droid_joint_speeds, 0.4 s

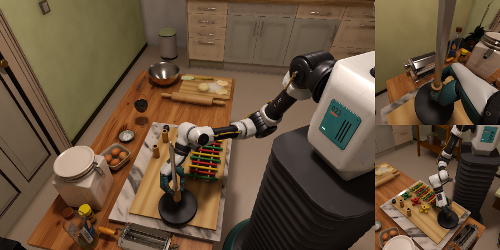R joints 0 21 109 46 -66 14, 454 -212 902, 0 53 -85, 100 4 2, 22, tips 16 27 125, 23 62 126, 6 65 125, -10 43 56, -22 41 51. Torso joints 432. Base. Camera 573 282 1712, -24 -69 -69, -93 36 -3

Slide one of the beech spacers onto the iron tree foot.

[-0.01, -0.10, -0.28, 0.02, 0.18, -0.25, 0.93, 0.000, 0.000, 0.000, 0.000, 0.000, 0.000, 0.000, 0.000, 0.000, 0.000, 0.000, 0.000, 0.000, 0.000, 0.000, 0.000, 0.000, 0.000, 0.000]
